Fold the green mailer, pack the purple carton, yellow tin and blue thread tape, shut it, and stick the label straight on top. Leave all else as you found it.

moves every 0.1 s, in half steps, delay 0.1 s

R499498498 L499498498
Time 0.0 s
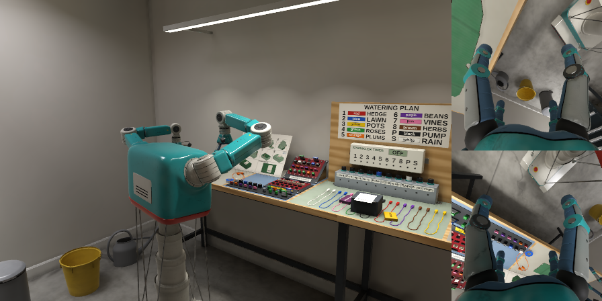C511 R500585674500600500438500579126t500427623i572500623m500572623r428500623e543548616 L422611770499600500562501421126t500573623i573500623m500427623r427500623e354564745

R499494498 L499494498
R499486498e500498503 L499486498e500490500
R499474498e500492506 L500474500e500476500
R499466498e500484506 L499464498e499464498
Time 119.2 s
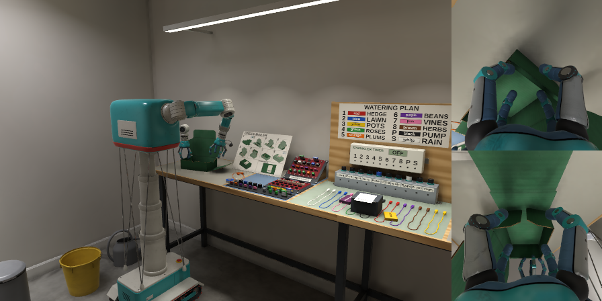C511 R483614829473595514408478468080t500453623i546500623m500547623r454500623e503526758 L424624853498600498414499552056t500535623i534500623m500466623r465500623e354574865

R445532531495500491500
R463538521498500494500 Li514500503
R479536513499500496500e475516527
R490532506498500494500
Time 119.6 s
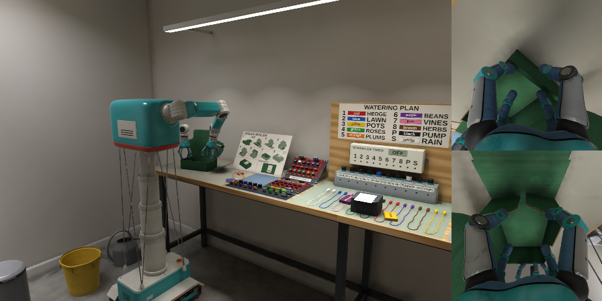C511 R470621835479597511407483469080t500453623i546500623m500547623r454500623e495529769 L424624853498600498414499552056t500535623i534500623m500466623r465500623e354574865

R491528505496500493500 Li514500504
R496526501
Ri505500502 Li515500504
Rt500498500i507500502
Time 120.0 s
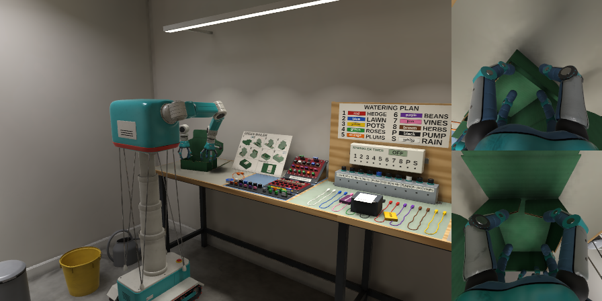C511 R468624836484598508406487469079t500455623i542500621m500547623r454500623e491530773 L424624853499600499414499552056t500535623i533500622m500466623r465500623e354575865

Ri508500503 Li516500504
Rt500497500i508500503 Li517500504
R502516496i509500503
R502502496t500496500i510500503
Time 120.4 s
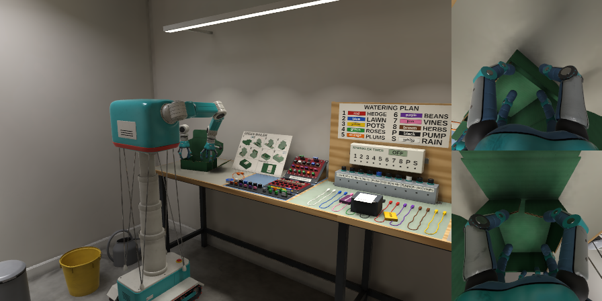C511 R468624836484598508406487470078t500455623i542500621m500547623r454500623e491530773 L424624853499600499414499552056t500535623i533500622m500466623r465500623e354575865

R506484495i512500503 Li518500504
R513468491t500499500
R531456484t500501500i501500500
R559464465504500505500i495500499e543474449
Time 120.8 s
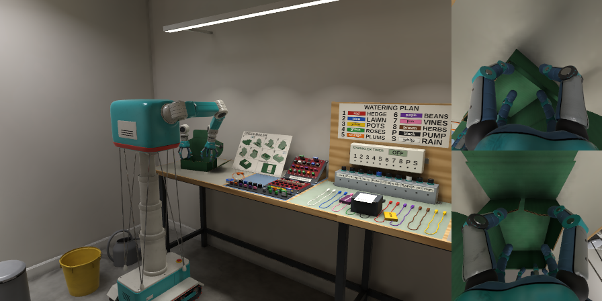C511 R470621835483598508406486469082t500452623i552500625m500547623r454500623e493528771 L424624854498600498414499552056t500535623i535500622m500466623r465500623e354575865

R588476448505500509500e556490428
R605492441506500510500t500501500e555504423
R606504443505500509500
R606512448504500507500
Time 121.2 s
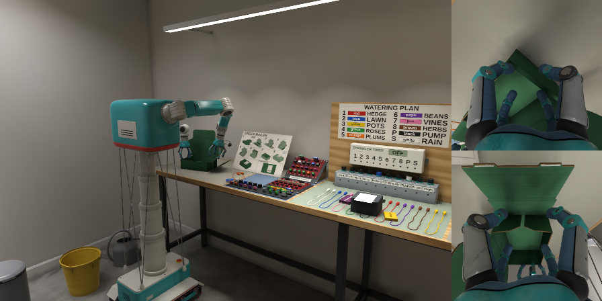C511 R487616826478597512407483469081t500453623i548500624m500547623r454500623e504525757 L424624854498600499414499552056t500535623i535500622m500466623r465500623e354574865

R602524449504498507500 Li516500504
R599540452505498509500e513552463
R587552460505500509500e501558480
R547556481505500509500e492562499
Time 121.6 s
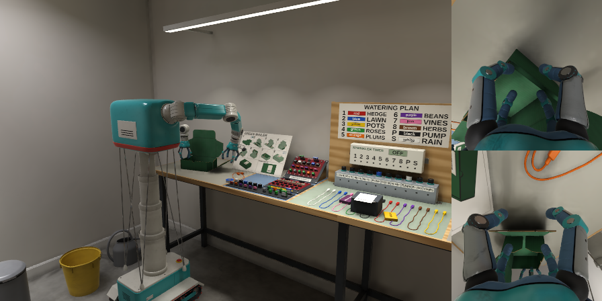C511 R510621814472595515408478468080t500453623i548500624m500547623r454500623e509534745 L424624854498600499414499552056t500535623i535500622m500466623r465500623e354574865

R510556497504500507500e485556510 Li515500504
R497532503
R498508501
R500500500500500500500
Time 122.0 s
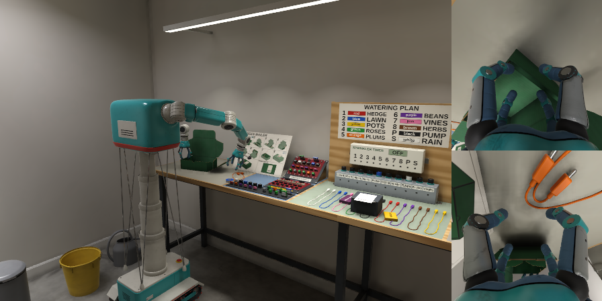C511 R515632812467593517409473467080t500453623i548500624m500547623r454500623e507544746 L424624854498600498414499552056t500535623i535500623m500466623r465500623e354574865

hold
hold
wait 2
R501498502
R503498503 Li514500505
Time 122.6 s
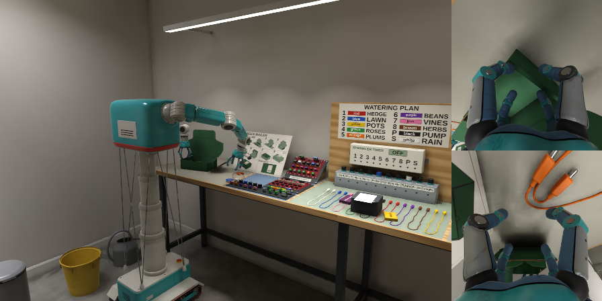C511 R515632812467593517409473467080t500453623i548500624m500547623r454500623e507545746 L424624854498600498414499552056t500535623i535500623m500466623r465500623e354574865

hold
hold
Li515500504
hold
R488496508
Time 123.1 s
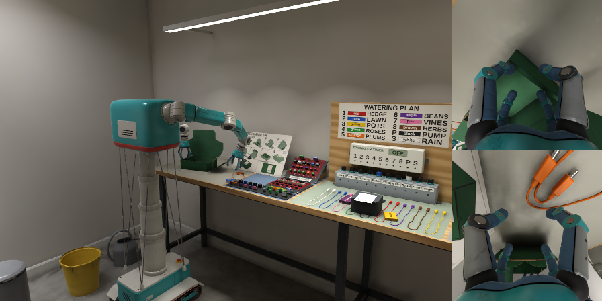C511 R516632812467593517409473467080t500453623i548500624m500547623r454500623e507545746 L424624853498600498414499552056t500535623i534500623m500466623r465500623e354574865

R468488517
R454472524 Li516500503
R451454526499500498500
R445446529497500497500e503444513
